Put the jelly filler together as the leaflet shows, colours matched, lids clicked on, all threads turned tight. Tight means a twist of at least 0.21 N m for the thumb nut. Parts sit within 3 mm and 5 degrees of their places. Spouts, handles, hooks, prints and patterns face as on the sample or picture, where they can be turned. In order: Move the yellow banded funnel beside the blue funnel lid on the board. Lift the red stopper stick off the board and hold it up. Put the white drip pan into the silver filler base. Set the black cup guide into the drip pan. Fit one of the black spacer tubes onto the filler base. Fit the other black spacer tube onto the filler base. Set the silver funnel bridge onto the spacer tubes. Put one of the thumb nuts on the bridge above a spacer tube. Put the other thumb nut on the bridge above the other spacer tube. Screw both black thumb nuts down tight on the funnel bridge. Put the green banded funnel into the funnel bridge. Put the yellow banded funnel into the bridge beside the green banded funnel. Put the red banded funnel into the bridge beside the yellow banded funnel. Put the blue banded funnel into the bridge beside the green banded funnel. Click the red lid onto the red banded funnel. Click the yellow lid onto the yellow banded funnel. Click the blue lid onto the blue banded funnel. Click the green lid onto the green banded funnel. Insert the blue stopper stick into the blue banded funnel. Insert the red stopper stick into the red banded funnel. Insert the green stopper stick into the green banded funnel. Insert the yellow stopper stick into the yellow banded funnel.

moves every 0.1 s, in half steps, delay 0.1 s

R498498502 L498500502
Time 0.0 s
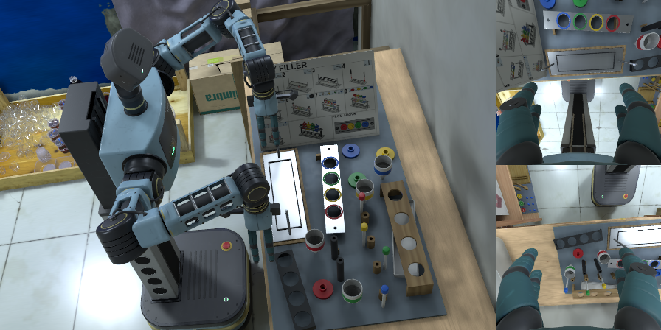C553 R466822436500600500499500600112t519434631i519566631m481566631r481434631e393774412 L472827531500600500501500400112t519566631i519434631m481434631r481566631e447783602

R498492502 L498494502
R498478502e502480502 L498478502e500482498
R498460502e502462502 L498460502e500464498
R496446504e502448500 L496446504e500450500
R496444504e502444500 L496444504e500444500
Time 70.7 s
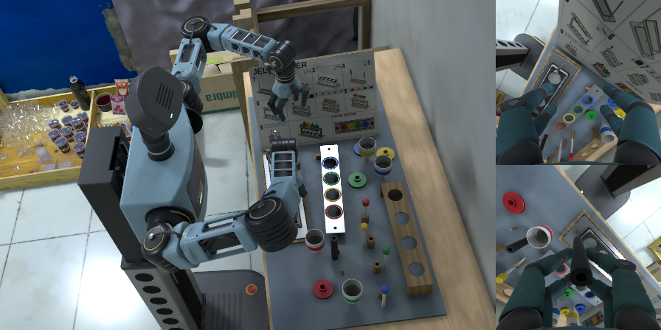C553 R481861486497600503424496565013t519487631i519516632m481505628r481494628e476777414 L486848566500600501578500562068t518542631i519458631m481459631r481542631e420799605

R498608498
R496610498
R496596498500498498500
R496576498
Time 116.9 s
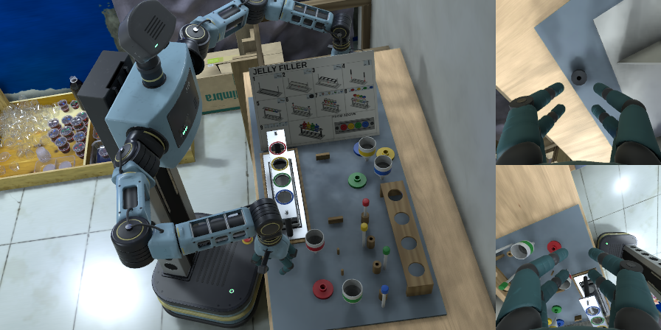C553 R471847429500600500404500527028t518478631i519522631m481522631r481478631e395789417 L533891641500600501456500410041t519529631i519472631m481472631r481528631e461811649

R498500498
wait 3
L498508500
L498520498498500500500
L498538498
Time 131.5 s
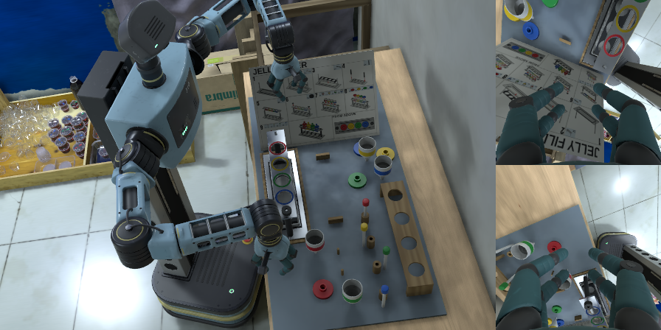C553 R471847429500600500404500527028t518478631i519522631m481522631r481478631e395789417 L487835583501600499412501452041t519529631i519471631m481471631r481529631e460796651

L510462647502470500500
L510460647502468502500
L510460647502468502500
L510460647502470502500
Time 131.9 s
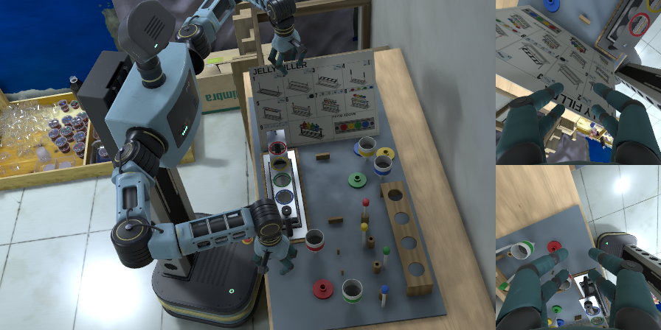C553 R471847429500600500404500527028t518478631i519522631m481522631r481478631e395789417 L489829606501600499421500438041t519529631i519471631m481471631r481529631e443798661

L510464647502470500500
L509484641502470500500
L507514631502472500500e433514518
Re504492502 L505558601502480500500e437516512
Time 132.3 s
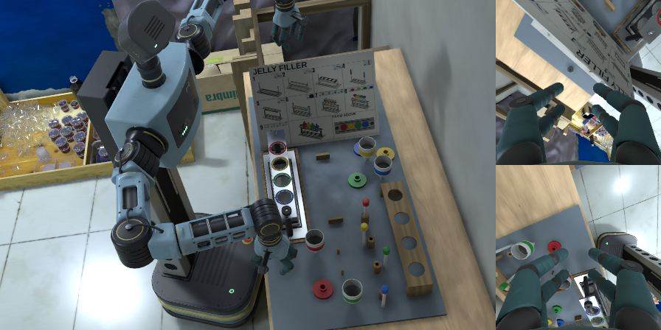C553 R471847429500600500404500527028t518478631i519522631m481522631r481478631e395789417 L490827625501600499430500428041t519529631i519471631m481471631r481529631e430799665

L503598568502486500500e445512510
L502626536e455506509
L499642516e468504506
L498648506e482502503
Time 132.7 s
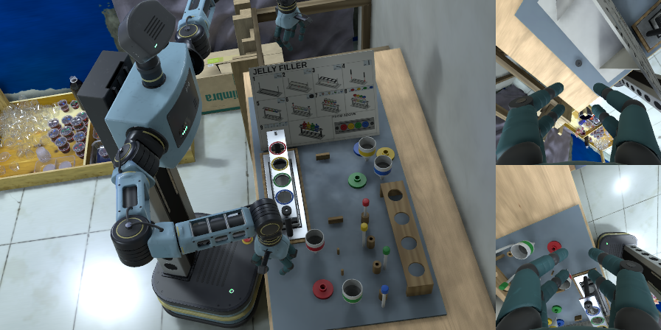C553 R471847429500600500404500527028t518478631i519522631m481522631r481478631e396788417 L491847633500600500435500424041t519529631i519471631m481471631r481529631e423800666

L496650502e492502501
Re502500500 L496650502e504502500
L496650502
L496642502
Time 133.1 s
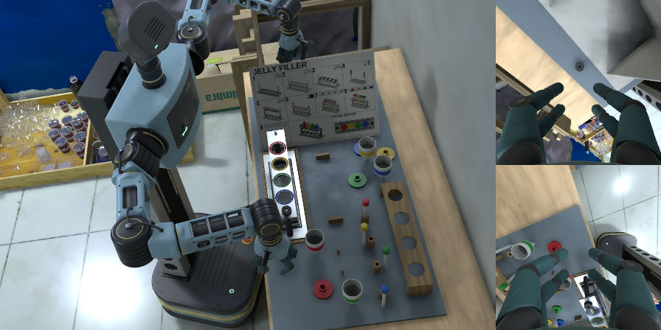C553 R471846429500600500404500527028t518478631i519522631m481522631r481478631e395788417 L491867633500600500435500424041t519529631i519471631m481471631r481529631e423801666

L496632502
L496610500
L496584500
L496556500
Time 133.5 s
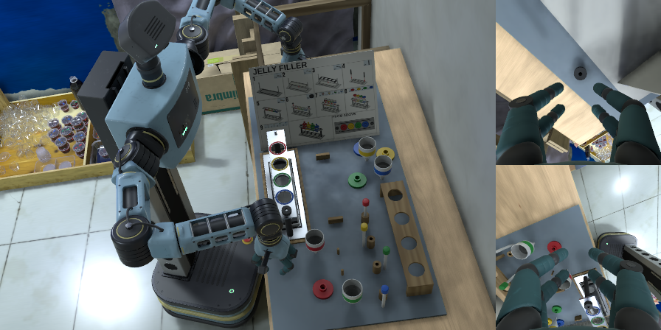C553 R471847429500600500404500527028t518478631i519522631m481522631r481478631e395788417 L491886634500600500435500424041t519529631i519471631m481471631r481529631e428801666

L496534500
L498518502
hold
hold
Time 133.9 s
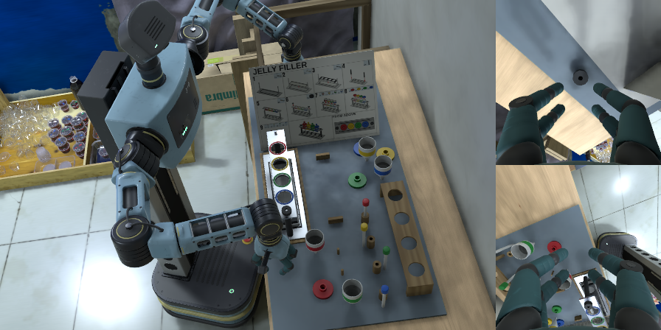C553 R471846429500600500404500527028t518478631i519522631m481522631r481478631e395788417 L491891634500600500435500424041t519529631i519471631m481471631r481529631e430802665

L498500500
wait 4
L496500498
hold
hold
L498498498
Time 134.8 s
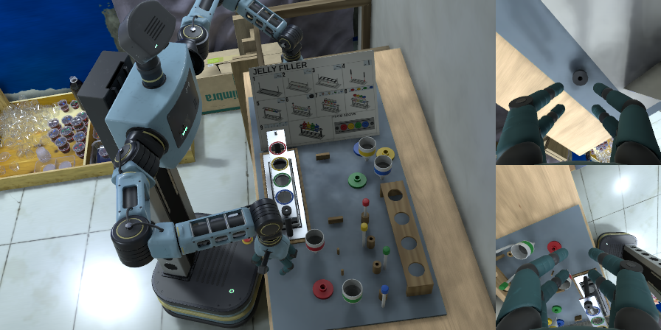C553 R471847429500600500404500527028t518478631i519522631m481522631r481478631e395788417 L491891633500600500435500424041t519529631i519471631m481471631r481529631e430802665

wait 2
L498510500
L496522498
L496538498
L496548496
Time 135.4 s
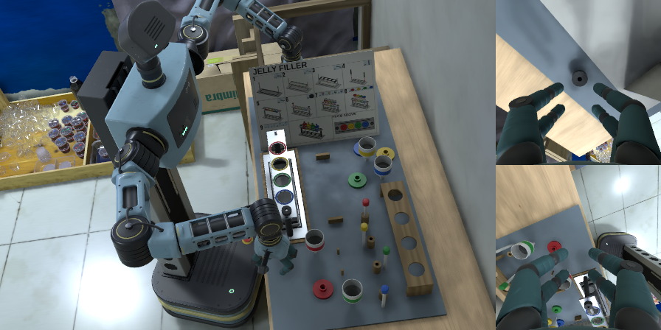C553 R471846429500600500404500527028t518478631i519522631m481522631r481478631e395788417 L491893633500600500435500424041t519529631i519471631m481471631r481529631e431802665

L496548498
L496540498
L498528500500500500500
L498518500
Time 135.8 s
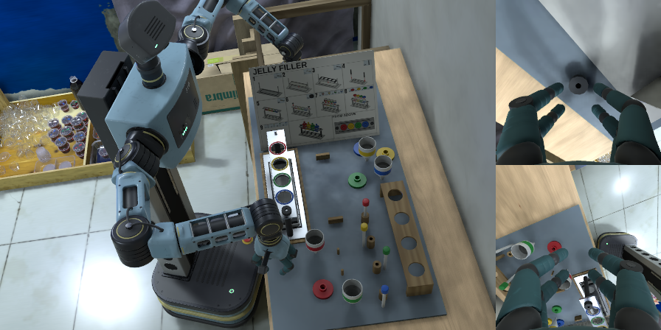C553 R471847429500600500404500527028t518478631i519522631m481522631r481478631e395788417 L490900633500600500435500424041t519529631i519471631m481471631r481529631e435803664

L498510500
hold
hold
Lt500493500i500506500m500507500r500493500
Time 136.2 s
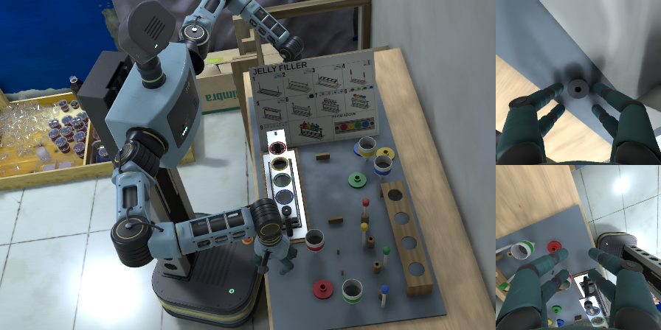C553 R471847429500600500404500527028t518478631i519522631m481522631r481478631e395788417 L490902633500600500435500424041t519529631i519471631m481471631r481529631e435803664

Lt500497499i500503499m500504499r500496499
Lt500491497i500514496m500515496r500485496
Lt500495500i500505500m500506500r500494500
Lt500497501
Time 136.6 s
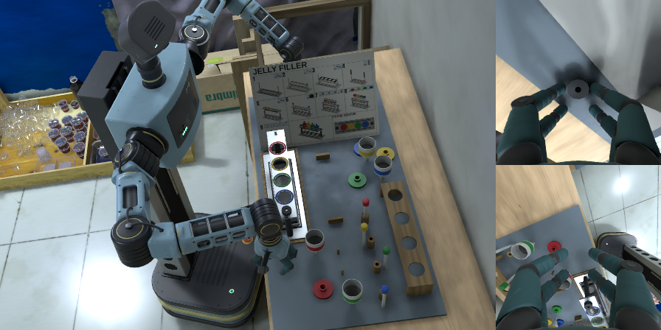C553 R471847429500600500404500527028t518478631i519522631m481522631r481478631e395788417 L490902633500600500435500424027t519522630i519479630m481480630r481520630e435803664

Lt500503501i500496501m500502501r500498501
Lt500495498i500510497m500509497r500491497
Lt500486495i500522492m500520491r500480491
Lt500478491i500532485m500529484r500471484
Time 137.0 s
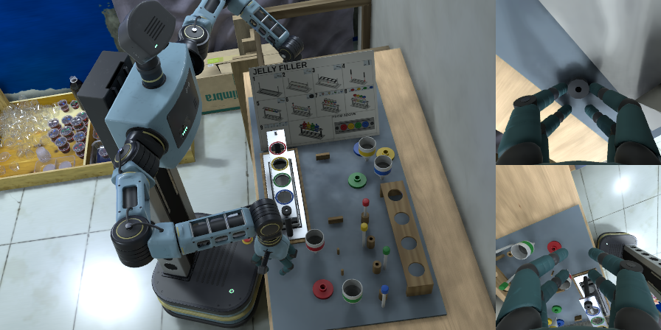C553 R471847429500600500404500527028t518478631i519522631m481522631r481478631e395788417 L490902633500600500435500424024t519520630i519481630m481490628r481511628e435803664

Lm500522488r500478488
Lt500479492m500517491r500483491
Lt500480492
hold
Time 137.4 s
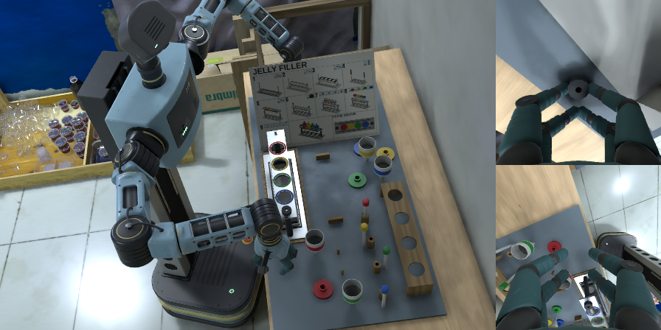C553 R471847429500600500404500527028t518478631i519522631m481522631r481478631e395788417 L490902633500600500435500424022t519519630i519481630m481495626r481505626e435803664

Li500530485
hold
L498496500t500481493i500529486m500516491r500484491
L498484500
L498464500
L498430500
L498398502t500482493i500528487m500515492r500485492
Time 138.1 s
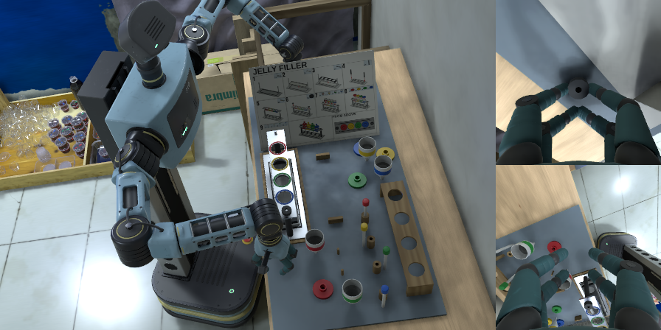C553 R471847429500600500404500527028t518478631i519522631m481522631r481478631e395788417 L490897633500600500435500424022t519519630i519481630m481495626r481505626e433802665

Re502498500 L498374502i500527488m500514492r500486492e447490510
L498362500e449496509
L496356500t500483494
L496356500i500527488m500513493r500487493
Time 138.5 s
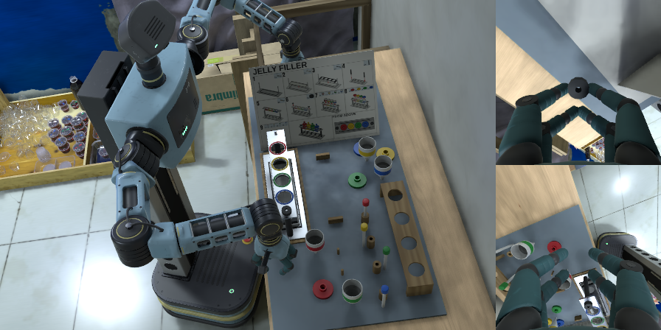C553 R471846429500600500404500527028t518478631i519522631m481522631r481478631e395788417 L491879633501600500435501424022t519519630i519481630m481495627r481506627e424801666

L496354500
L498354500
L498352500t499484494i500526489m500512493
L498354500e518500499
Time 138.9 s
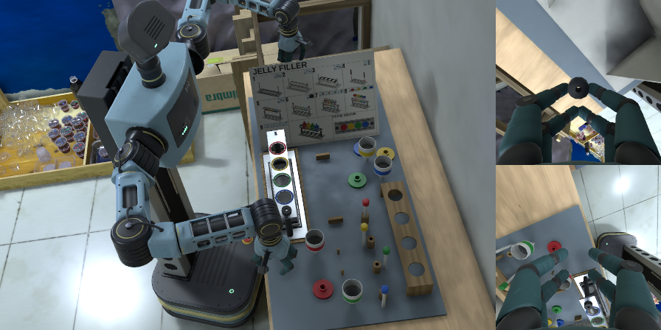C553 R471847429500600500404500527028t518478631i519522631m481522631r481478631e396788417 L491857633501600500435501424022t519519630i519481630m481495627r481506627e421800667

L502362494500504502500i500525489m500512494r500488494e534502496
L513374483500510502500
L535406460500520502500t500485495
L554442438500532502500m500511494r500489494
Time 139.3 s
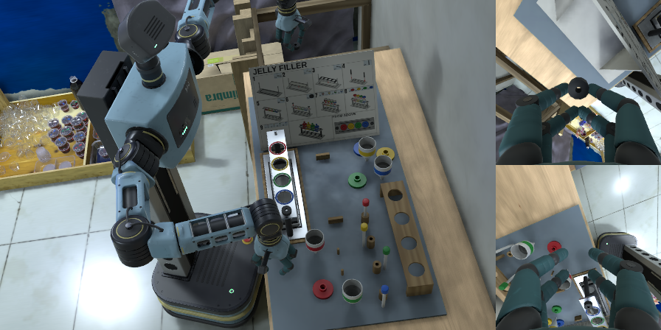C553 R471846429500600500404500527028t518478631i519522631m481522631r481478631e396788417 L492835631501600500433500426022t518519630i519481630m481495627r481506627e428800666

L564472418500542502500
L562490410500546500500i500524490
L548500409500550498500
L530504412500550498500
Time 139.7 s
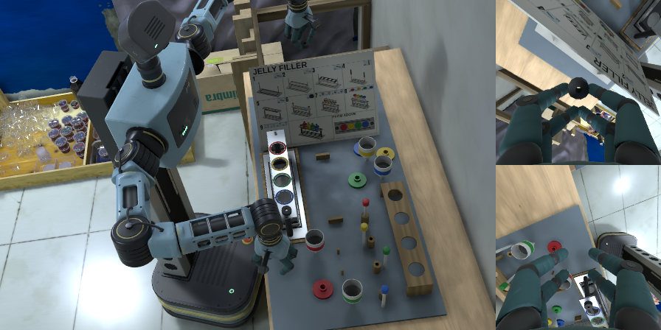C553 R471847429500600499404500527028t518478631i519522631m481522631r481478631e395788417 L503831617499600500417500445022t518519630i519481630m481495627r481506627e444798661

L510504416500550498500
L489504419498550500500t501486495i500523490m500510495r500490495
L469504424498550500500
L451504429498550500500
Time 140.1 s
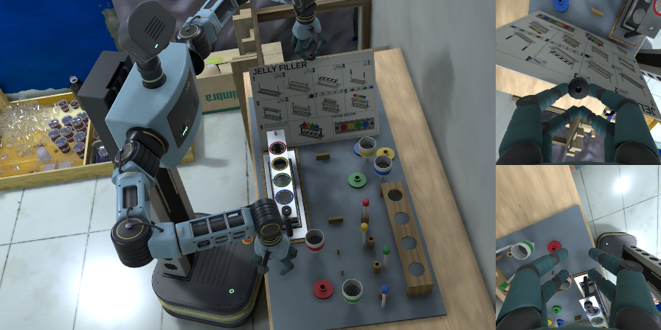C553 R471847429500600500404500527028t518478631i519522631m481522631r481478631e395788417 L504831606500600500406500466022t519519630i519481630m481494627r481506627e452797657

L430504435498550500500t500486495e502490496
L414504440498550500500e496490502
L403504447500546500500e494494504
L405506457500540502500
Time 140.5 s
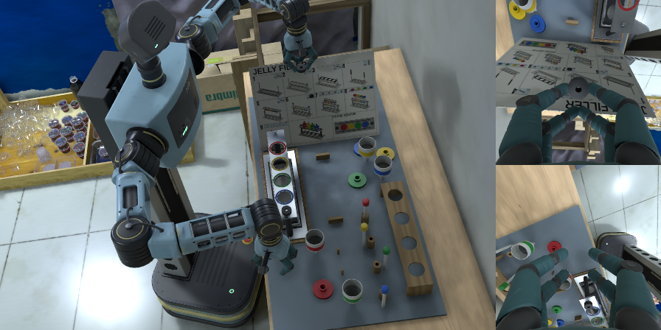C553 R471847429500600500404500527028t518478631i519522631m481522631r481478631e395788417 L493832595500600500400500493022t519519630i519481630m481494627r481506627e452796657

L426510469500528502500
L451516483498518502500
L474514492
hold
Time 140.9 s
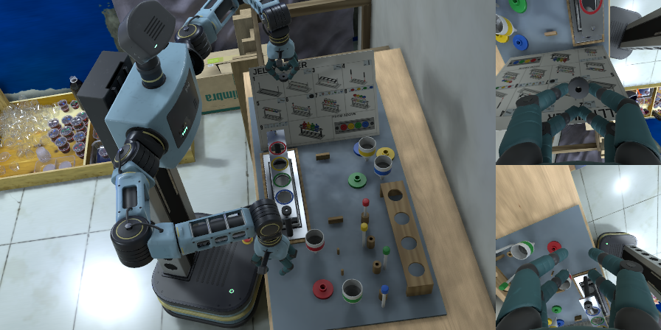C553 R471847429500600500404500527028t518478631i519522631m481522631r481478631e395788417 L482834590500600500400500509022t519519630i519481630m481494627r481506627e450797658

hold
L496500500
hold
hold
B501497503
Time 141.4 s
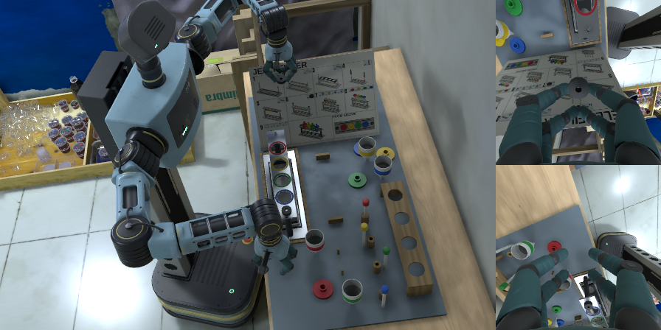C553 R471847429500600500404500527028t518478631i519522631m481522631r481478631e395788417 L482835590500600500400500510022t519519630i519481630m481494627r481506627e450797658

B504489510
B508477520
B512465530
B515455539
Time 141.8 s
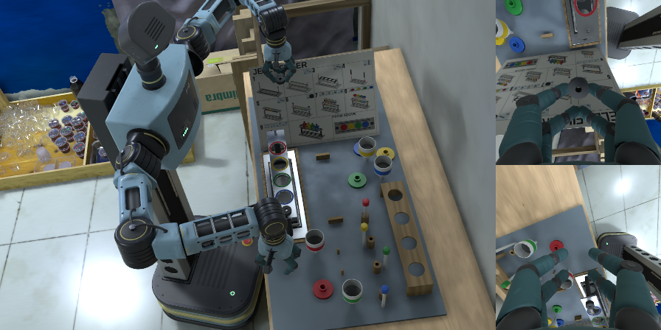C553 R476846427500600499403500523028t518478631i519522631m481522631r481478631e403788409 L480835588500600499400500506022t519519630i519481630m481494627r481506627e445797652

B518447546
B520443550
B521442551
B521443550
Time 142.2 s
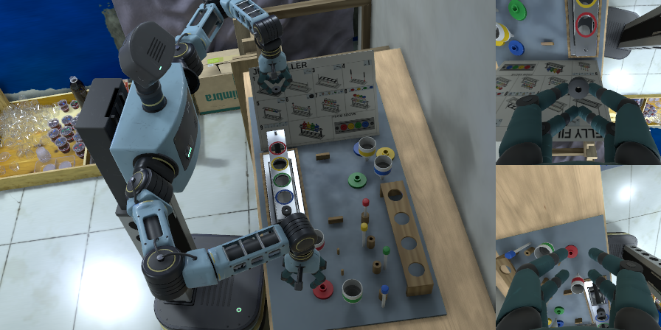C553 R497847414500600500400500508028t518478631i519522631m481522631r481478631e425788388 L475835574500600500401500490022t519519630i519481630m481494627r481506627e431797634

B519447547
B517453542
B513462534
B509473524
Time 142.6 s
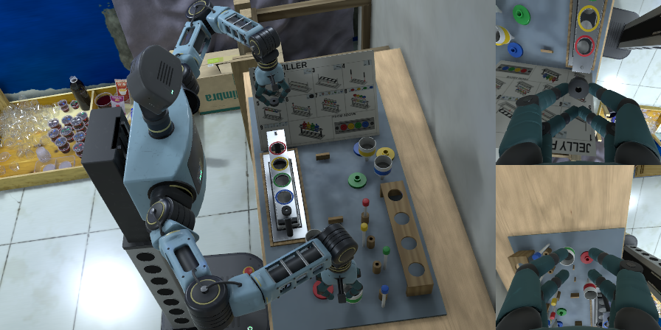C553 R514847407500600500400500496028t518478631i519522631m481522631r481478631e447788373 L474835564500600500402500478022t519519630i519481630m481494627r481506627e422797618

B505485513
hold
hold
hold
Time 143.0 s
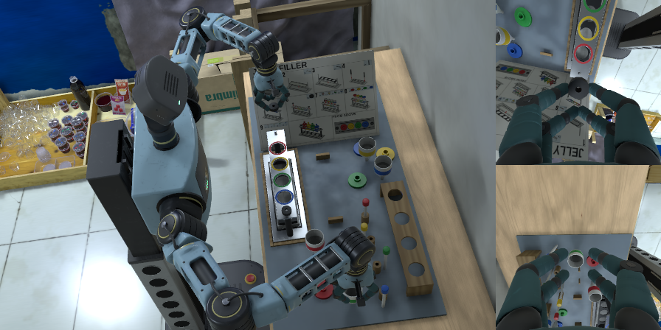C553 R519847407500600500400500493028t518478631i519522631m481522631r481478631e451788370 L473835562500600500403500475022t519519630i519481630m481494627r481506627e420797615

hold
hold
hold
hold
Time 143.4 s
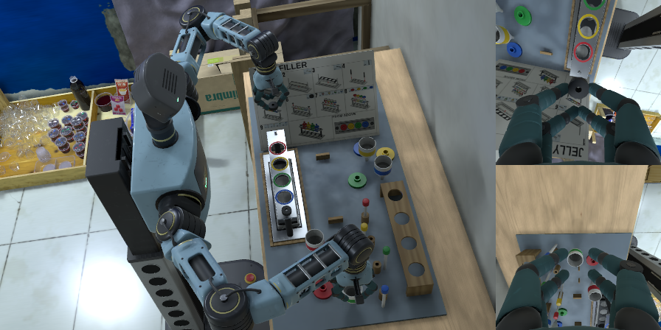C553 R518847407500600500400500493028t518478631i519522631m481522631r481478631e451788370 L473835562500600499403500475022t519519630i519481630m481494627r481506627e420797615

hold
hold
R491500513500494500500 L498506504500506500500
R482502529500488500500 L498514506500512500500
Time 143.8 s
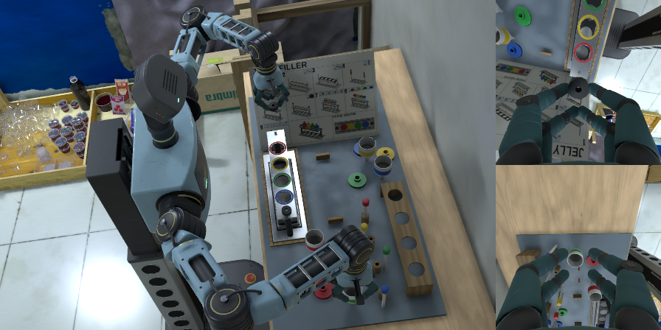C553 R518846407500600500400500493028t518478631i519522631m481522631r481478631e451788370 L473835562500600499403500475022t519519630i519481630m481494627r481506627e420797615

R468504558500478500500 L495528510500522500500
R454506585500468500500 L493540516500532498500
R443506606500458500500 L493548518500536498500
R436508618500454500500 L495554518502534498500
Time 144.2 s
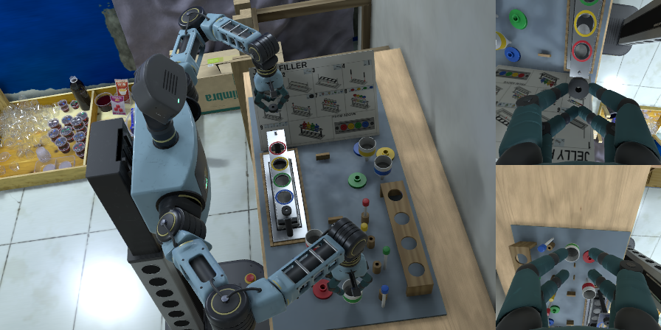C553 R513848418500600499403500477028t518478631i519522631m481522631r481478631e453787371 L473840564500600499401500490022t519519630i519481630m481494627r481506627e417798615

R434508622502452500500e532478526 L495552512502524500500
R434510622502450502500 L498550506500514500500
R434508622502450502500 L498538502
R432510624502450502500 L498526502
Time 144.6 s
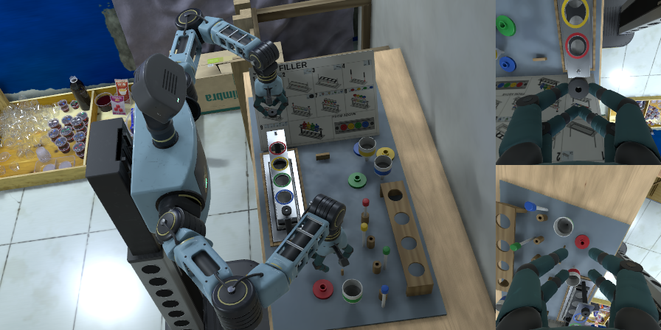C553 R504849435501600499410500456028t518478631i519522631m481522631r481478631e458784376 L472848565500600500400500500022t519519630i519481630m481494627r481506627e415800616

R432510624502450502500 L496514500
R432510624502450502500
R432510624502450502500e565474583
R432508624502450500500e562474590
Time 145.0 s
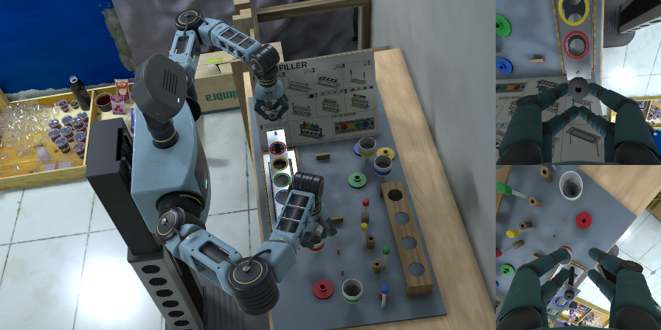C553 R494850454500600499426499433028t518478631i519522631m481522631r481478631e468780387 L472850565500600500400500501022t519519630i519481630m481494627r481506627e414800616

R434508624504450500500e560478598 Li501523490
R434510620504452502500 Li501523490
R441518606504458502500 Li501524490
R450526589502466502500 Li501524490
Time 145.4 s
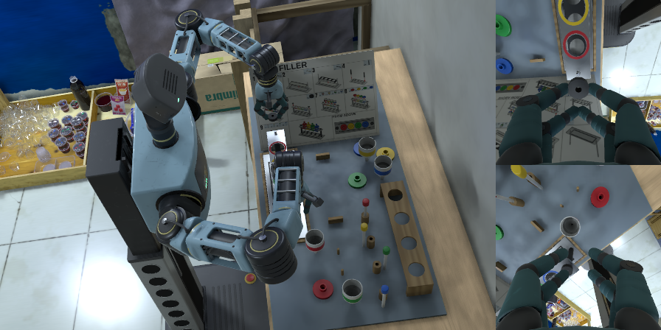C553 R482852476500600499448499414028t518478631i519522631m481522631r481478631e477777402 L472850566500600500400500501022t519519630i519481630m481494627r481506627e414800616

R466536558502476500500 Li501524490
R482540533 Li501523490
R491536511 Li501523490
R496526502 Li501523490
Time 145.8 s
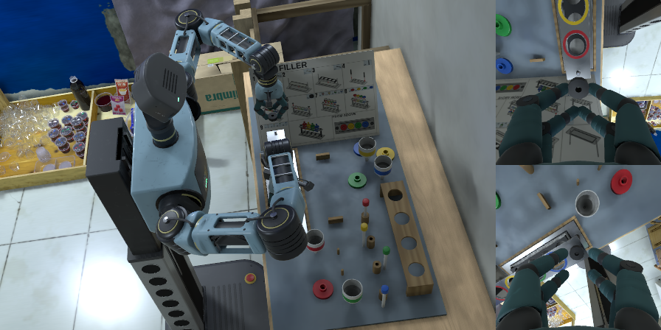C553 R479857483500600499457499410028t518478631i519522631m481522631r481478631e481779411 L472850566500600500400500501022t519519630i519481630m481494627r481506627e414800616

Lt499487496i501523490
Li501524490
Li501523490
Li501523490
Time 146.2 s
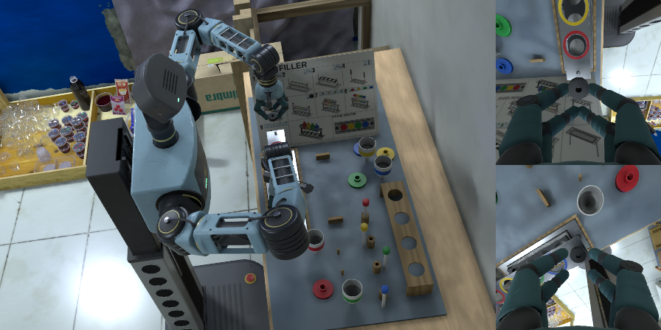C553 R478860483500600500457500410028t518478631i519522631m481522631r481478631e482780411 L472850565500600500400500501023t518520631i519481630m481494627r481506627e414800616

R498500498 Li501522490m500509495r500491495
Li501522490
Li501522491r500491496
Li501521491
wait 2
L500514498
L500530498i501521491m500508496r500492496
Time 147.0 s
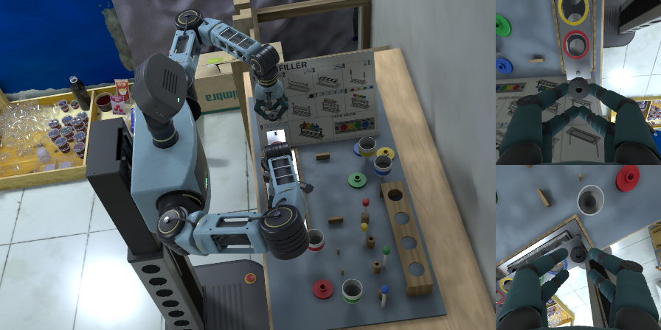C553 R478860483500600500457500410028t518478631i519522631m481522631r481478631e482780411 L472851566500600500400500501023t518520631i519481630m481494627r481506627e414800616

L500554496
L500570496
L498568496500500500500
L498558498
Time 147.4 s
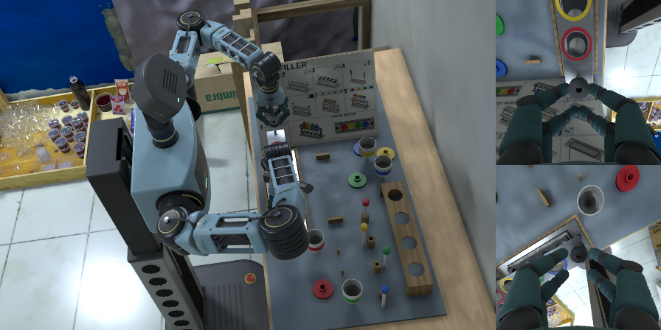C553 R478860483500600500457500410028t518478631i519522631m481522631r481478631e482780411 L473862565500600500400500501023t518520631i519481630m481494627r481506627e415802616

L498540498
L498526498
L498514498
hold
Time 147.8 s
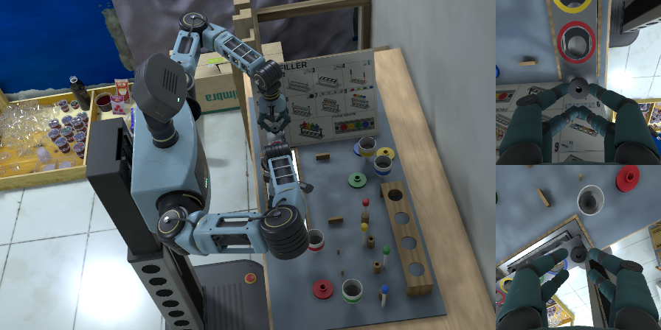C553 R478860483500600500457500410028t518478631i519522631m481522631r481478631e482780411 L473866565500600499400500501023t518520631i519481630m481494627r481506627e416802615

L498502498
R498500498
hold
hold
